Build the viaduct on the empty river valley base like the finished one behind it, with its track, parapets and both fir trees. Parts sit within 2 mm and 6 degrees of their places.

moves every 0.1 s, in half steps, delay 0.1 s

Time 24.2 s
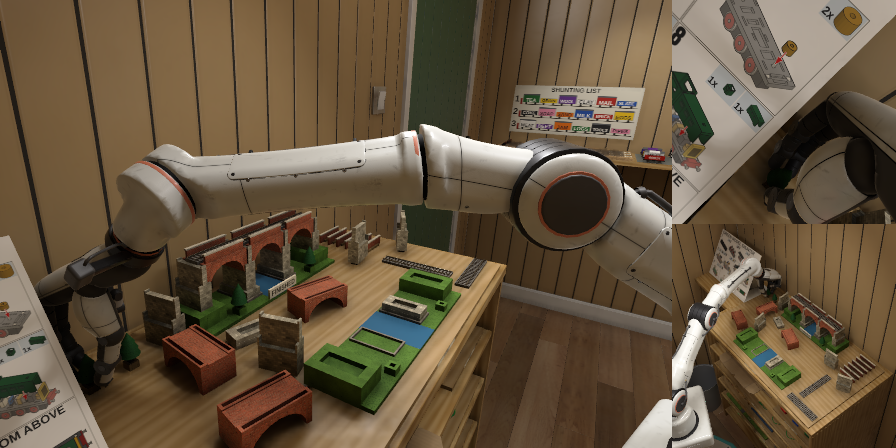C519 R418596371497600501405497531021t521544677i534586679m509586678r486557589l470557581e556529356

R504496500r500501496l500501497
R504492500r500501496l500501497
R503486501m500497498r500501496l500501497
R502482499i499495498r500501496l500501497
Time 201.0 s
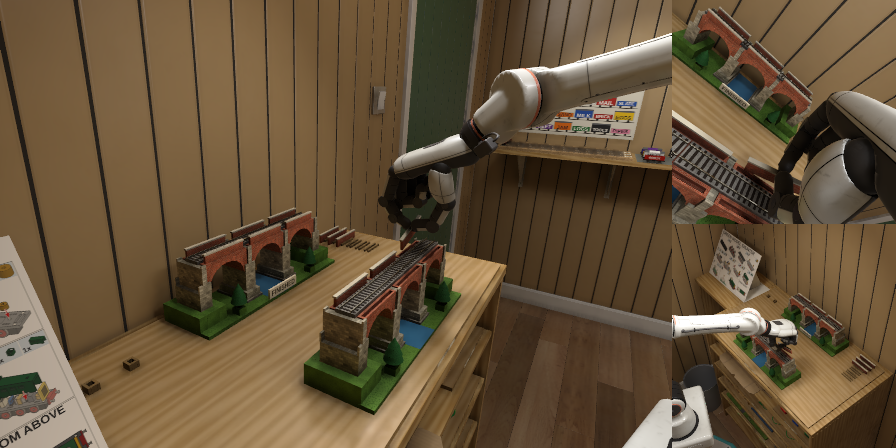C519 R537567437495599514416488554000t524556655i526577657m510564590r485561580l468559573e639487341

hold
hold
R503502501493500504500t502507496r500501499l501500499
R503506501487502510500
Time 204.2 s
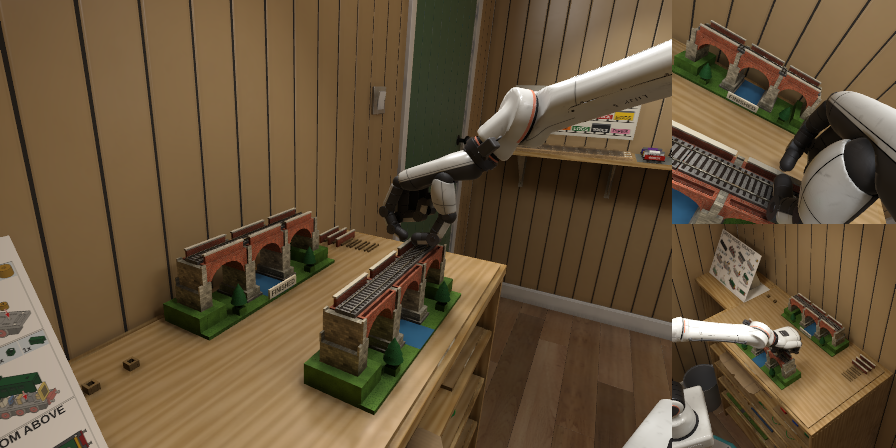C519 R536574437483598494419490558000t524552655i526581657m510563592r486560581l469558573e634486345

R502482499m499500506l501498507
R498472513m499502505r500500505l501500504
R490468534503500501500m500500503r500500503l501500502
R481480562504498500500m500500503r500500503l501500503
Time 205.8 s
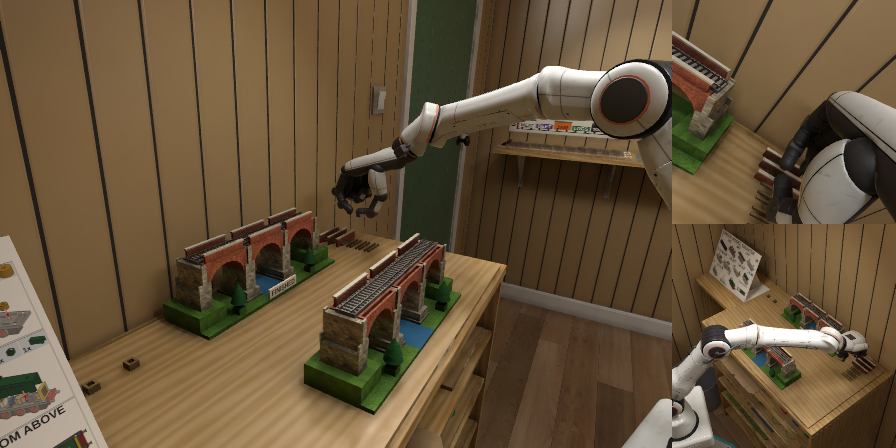C519 R514583507484599506418483554000t524552655i526582657m509561605r486557594l470555584e605507398

R485562550
R491556521508500502500
R497540506
R500522500
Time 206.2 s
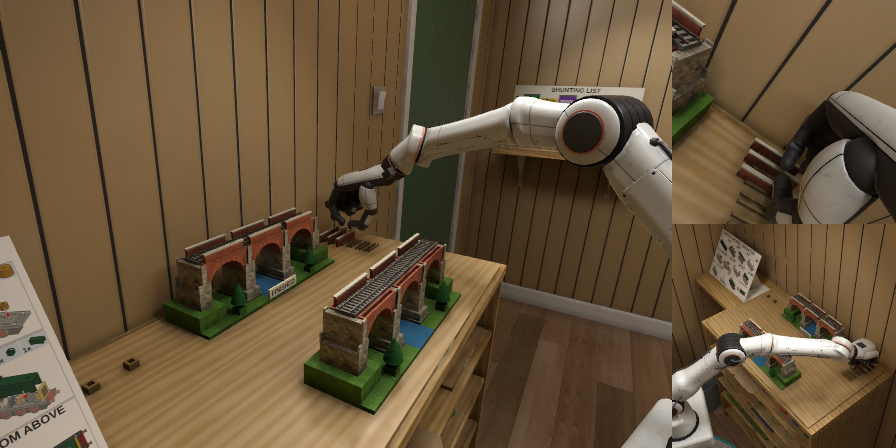C519 R510595518484598510418481553000t524552655i526582657m509561605r486557594l470555584e600518409

hold
hold
hold
R501506497
R502514499501502502500
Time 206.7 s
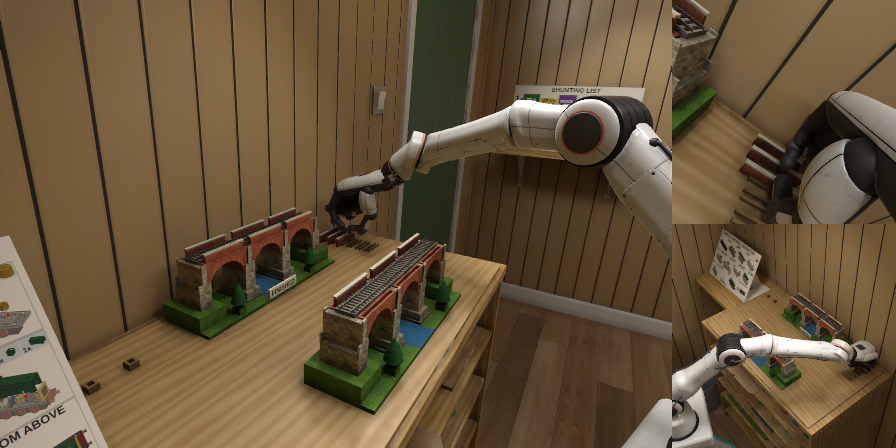C519 R510597518483598511418480553000t524552655i526582657m509561605r486557594l470555584e599518409

R502518499
R502512499
hold
hold
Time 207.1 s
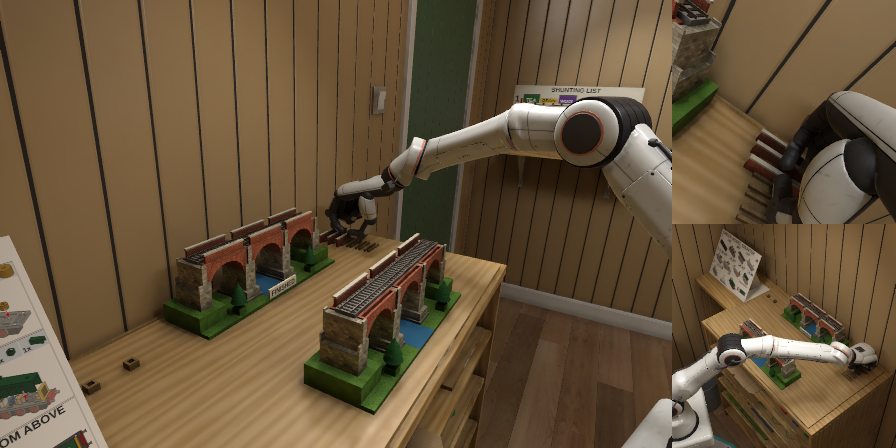C519 R510600518483598511418479554000t524552655i526582657m509561605r486557594l470555584e599519409

hold
R502498499t500505500i500495500
hold
Ri500495500
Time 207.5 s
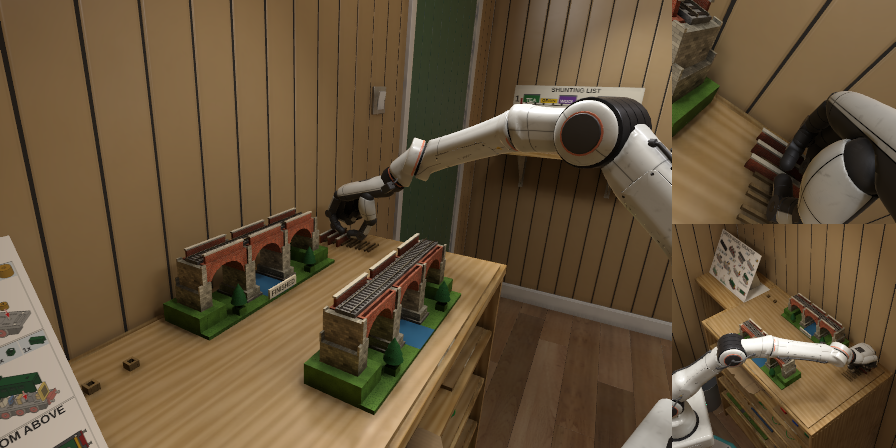C519 R510601518483598511418479554000t524554655i526580657m509561605r486557594l470555584e599519409

Rt500499500i500499499
Rt501501499i501496498m500501499r500500499l500500499
Rt501503498i501496497m500500496r500500496l500501497
R501492497m500500495l501500496
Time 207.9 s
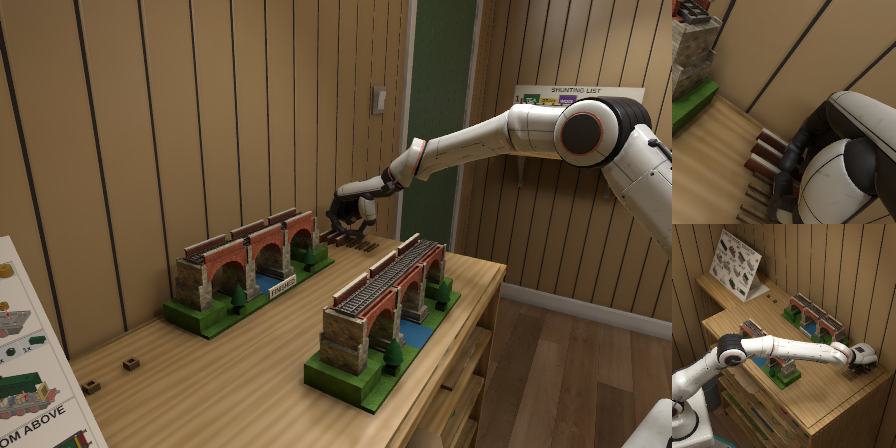C519 R510601518483598511418479554000t525555655i526578657m509562605r486557594l470555584e599519409

R501480497m500500495r500500496l501501496
R501464497t500504498i500497499m500500496r500501496l501501497
R502446492t500505498i500496498m500500496r500501496l500501497
R503444466499500498500m500500496r500501496l500501497
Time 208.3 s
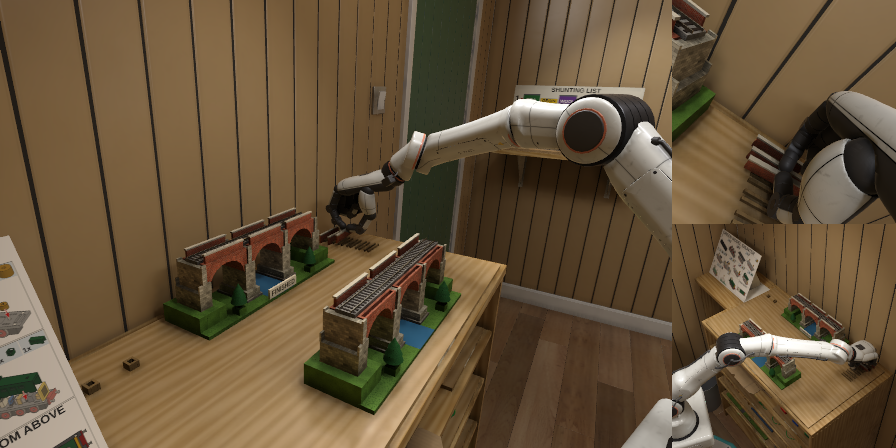C519 R510595518483598511418479554000t525556654i526577656m509562599r486557588l470557579e600518408

R503452426501500497500t501506497i501495497m500500496r500501496l500501497
R504464396501500497500t501507497i501494497m500500496r500501496l500501497
R506466383500500496500
R506468379t501507496i501493497m500501497r499501497l500501497
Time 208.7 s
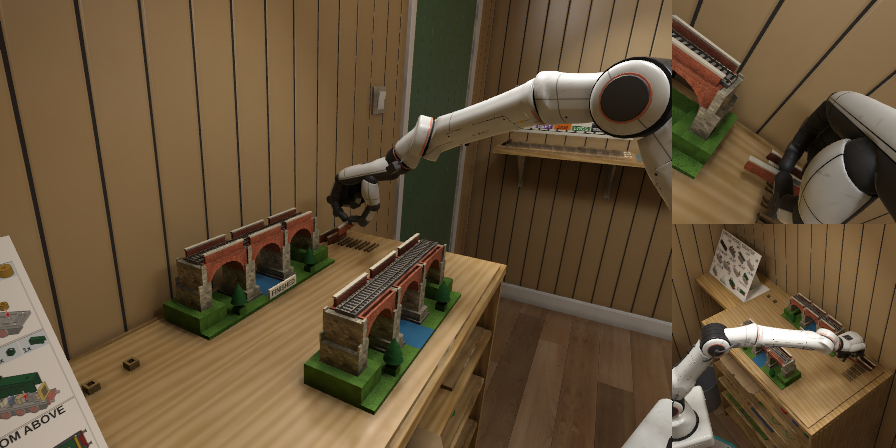C519 R511586501484598512418480554000t524556655i526577657m509562594r486558583l469558575e603506397

R506468383500498496500
R508468382499498494500t501508496m500501497r499502498l500501498
R507468380
R506468379497500495500
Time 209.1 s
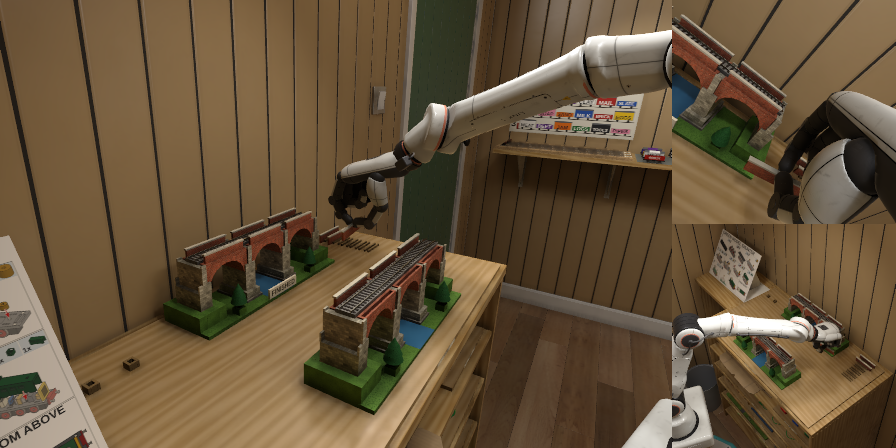C519 R512579475486598513418481554000t524556655i526577657m509563590r485560581l469559573e611494377

R506468383499500494500m500501499r500501499
R506468383
R507468380497498495500
R508466382497498495500
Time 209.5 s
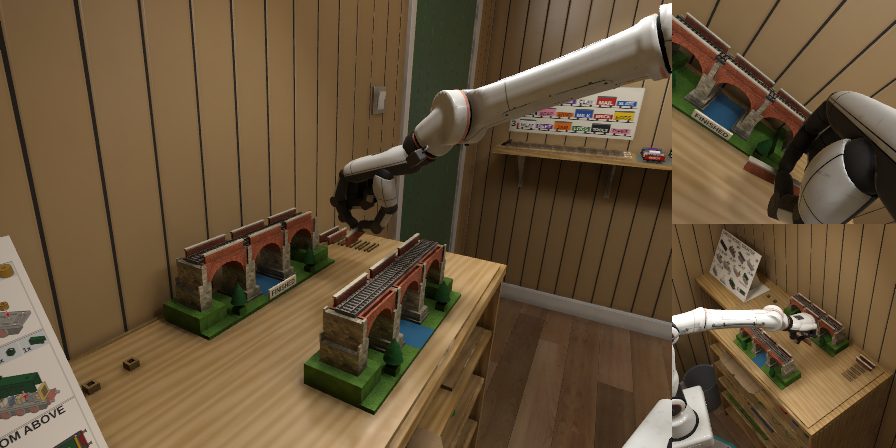C519 R513572449488598514418482554000t524556655i526577657m509564589r486561580l469559572e621488359

R506466383
R506468383499500494500
R505468381
R505466381
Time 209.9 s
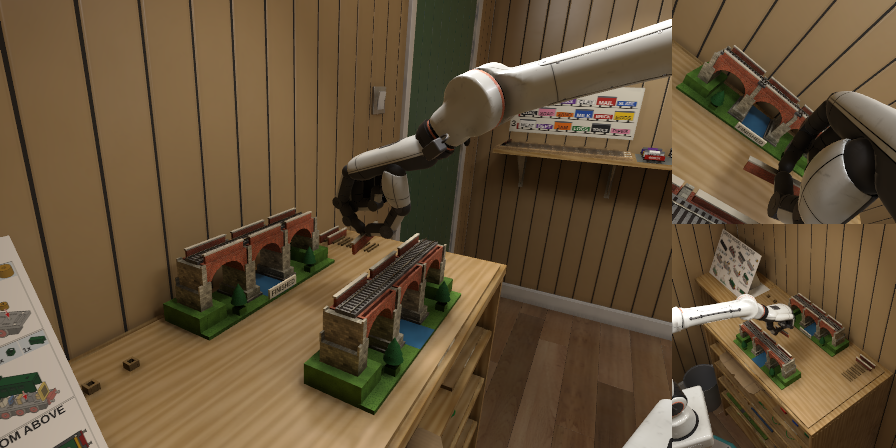C519 R514565424491599514417485554000t524556655i526577657m509564589r486561580l469559572e634486347

R505468381497498495500
R506472383
R505478381497500495500
R505500400499500494500
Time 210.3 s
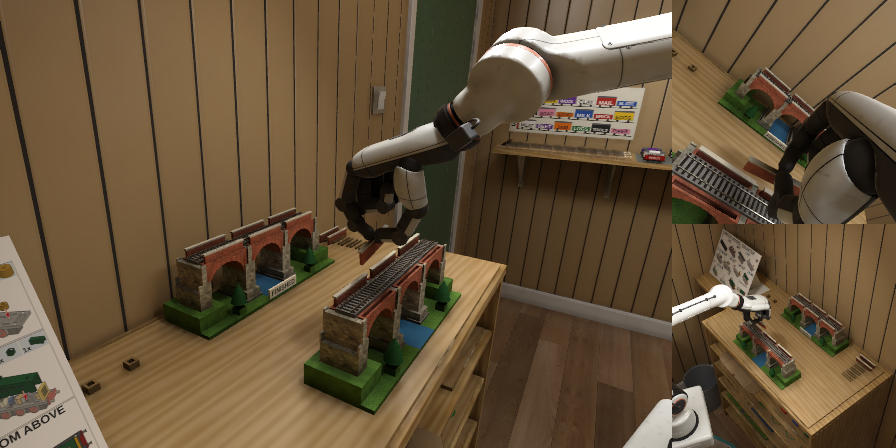C519 R516559398493599514417486554000t524556655i526577657m509564589r486561580l469559572e647488343

R502532432
R502548464
R502542487496498498500
R501526497
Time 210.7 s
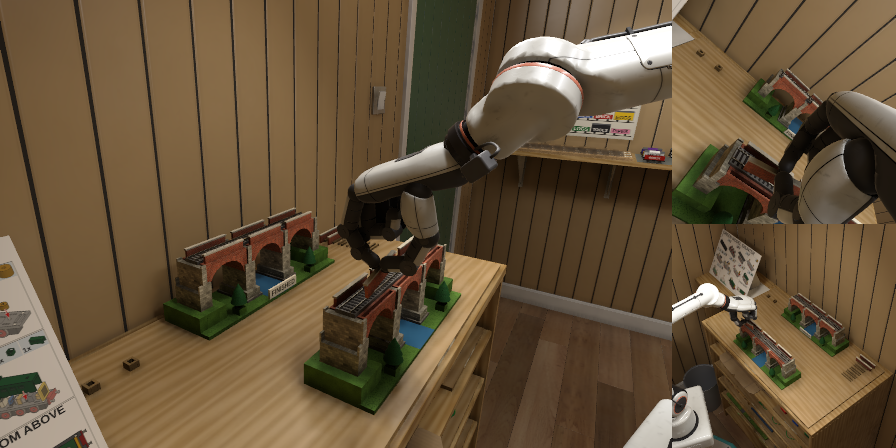C519 R516565385495599515417488554000t524556655i526577657m509564589r486561580l469559572e651488345

hold
hold
R503498501
hold
hold
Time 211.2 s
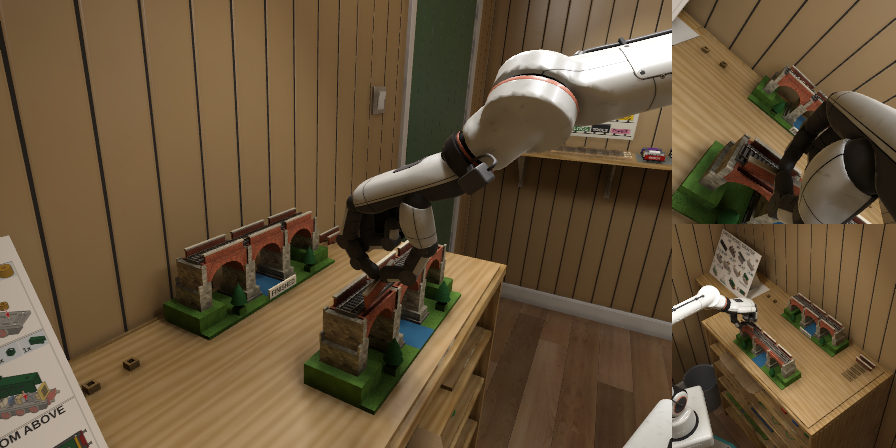C519 R516567385496599514416489553000t524556655i526577657m509564589r486561580l469559572e650488345

hold
R502500503
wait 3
R501502502497502502500
R501506502493504504500
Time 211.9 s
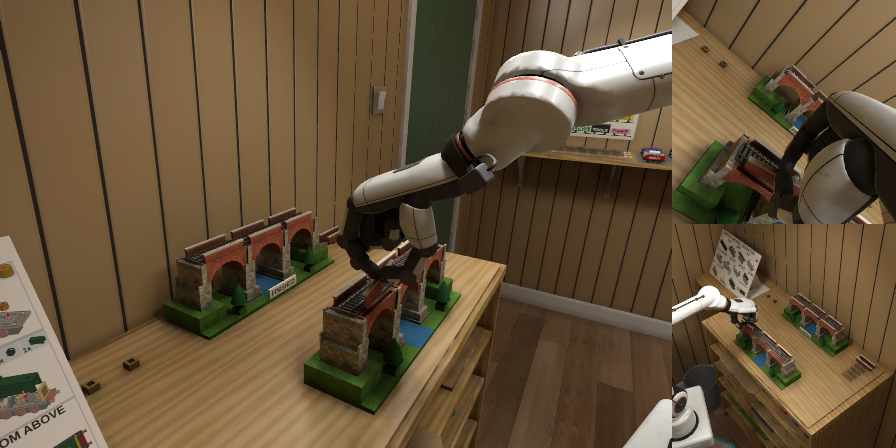C519 R516568385496599514416489553000t524556655i526577657m509564589r486561580l469559572e650488345

R501508502493504504500
R501506502494504506500
R501508502
R501508502
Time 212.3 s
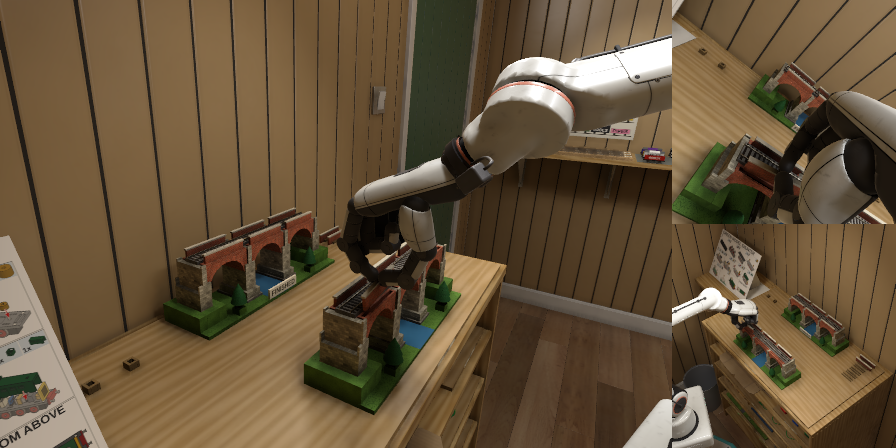C519 R516569385493599509418489556000t524556655i526577657m509564589r486561580l469559572e650488345

R503508501
R503506501
R502504499
R500504500
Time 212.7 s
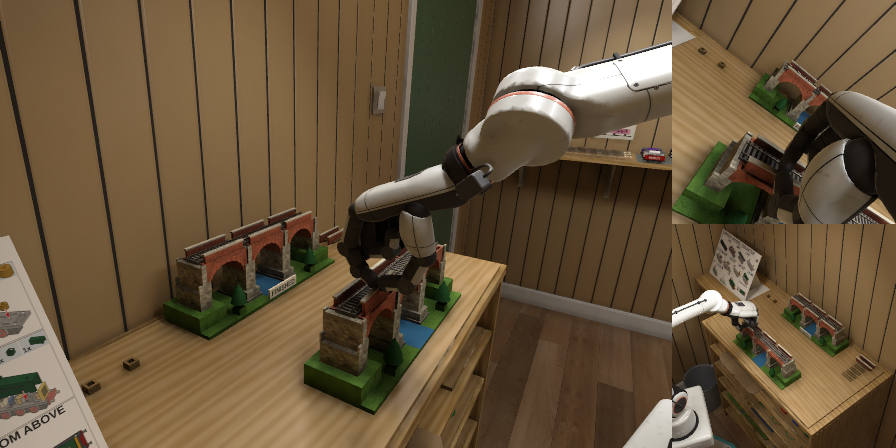C519 R516571385492599509418489557000t524556655i526577657m509564589r486561580l469559572e650488345

R499504498
hold
R502502499498500501500
R503504501495500503500
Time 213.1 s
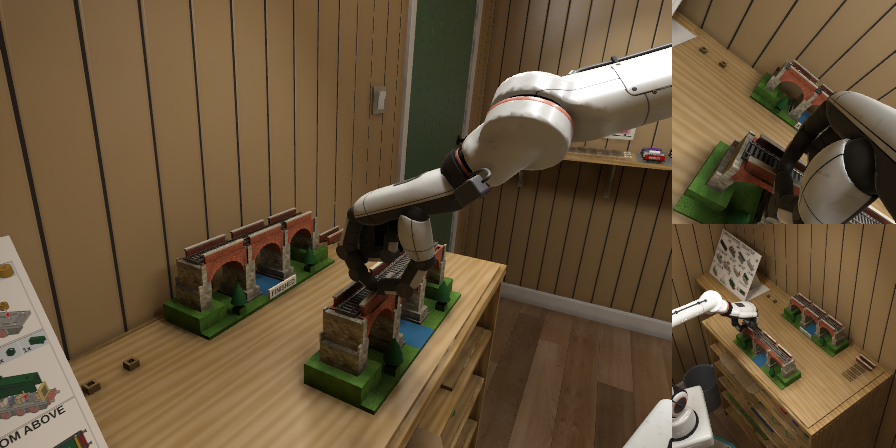C519 R515572384492599509418489557000t524556655i526577657m509564589r486561580l469559572e649488345

R503506505491502505500
R504506507490502506500
R506504506491500505500
R506502503494500506500
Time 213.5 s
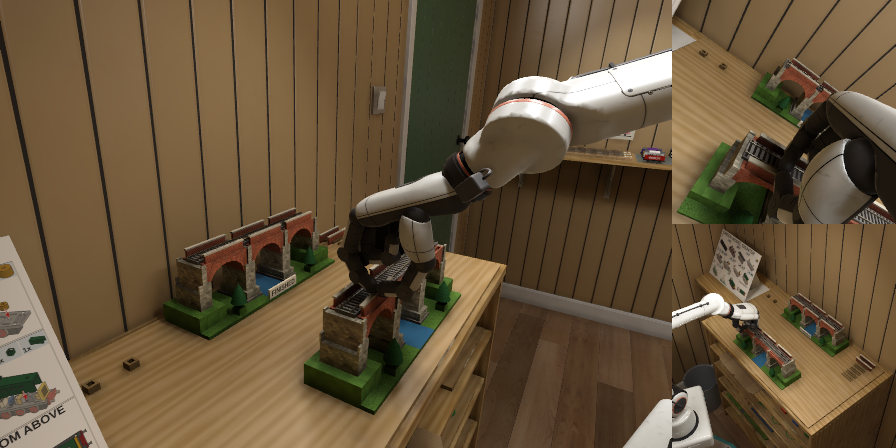C519 R516574385490599503419490558000t524556655i526577657m509564589r486561580l469559572e650488344

hold
hold
Rt501506497i501495498
Rt500502499i500498499
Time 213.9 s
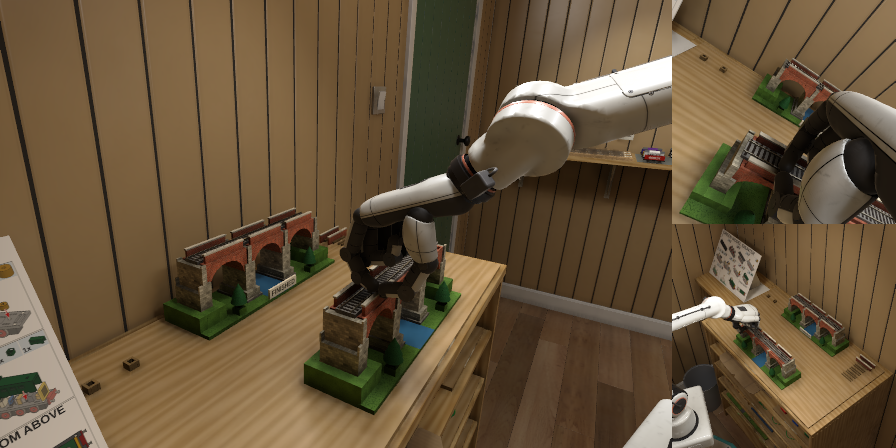C519 R516574385487599501419489558000t524556655i526577657m509564589r486561580l469559572e651488343

Rt500499500i500501500
Rt500498500i500502500
Rt500497500i500503500
Rt500496500i499504500m500499503r500499502l500499502
Rt500498500m500499508l501497504
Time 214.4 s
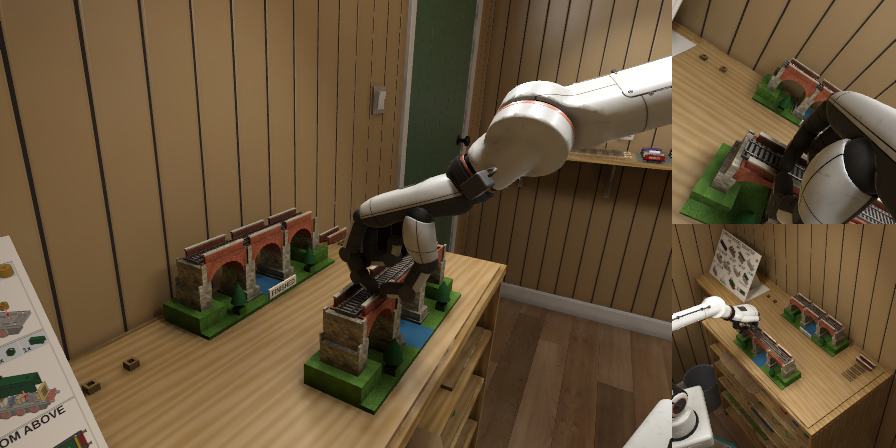C519 R516574385487599501419489558000t524554655i526579657m509564589r486561580l469559572e651488343

Rt500499500m500499508r500497509l501497508
Rm500496507r500499506l501499505
R500488500m500497506r500499504l501500503
R501474502m500498505r500500503l501500502
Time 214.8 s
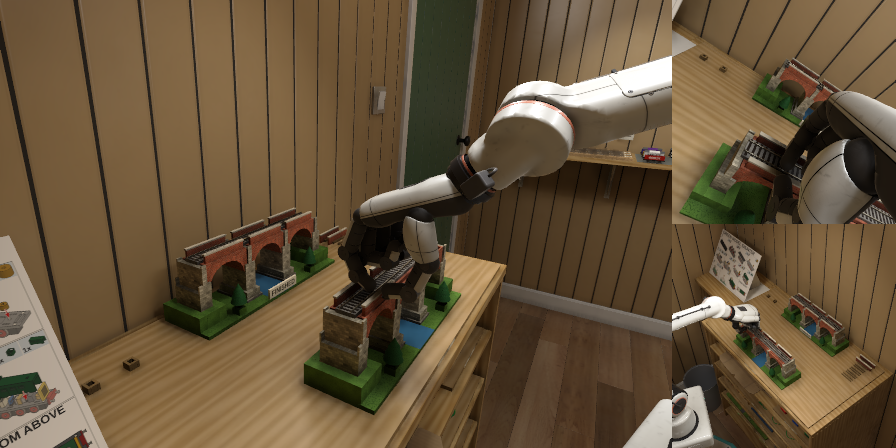C519 R516574385487599501419489558000t524552655i525582657m509562597r486558587l469556579e651488343

R501454513
R501444530m499501503r500500503l500500502
R497462567503500501500r500500503l500500502
R493492599503498501500r500500503l500500503
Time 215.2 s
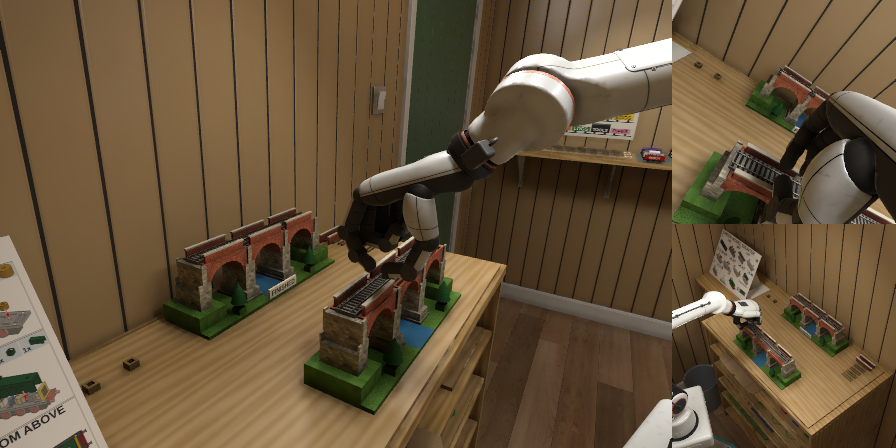C519 R516565388487599501419489558000t524552655i525582657m509560602r486558590l469556581e651489342

R490514614503498501500m500501502
R492520618m500502502r500499502
R495524619504500502500l501499501
R494524617
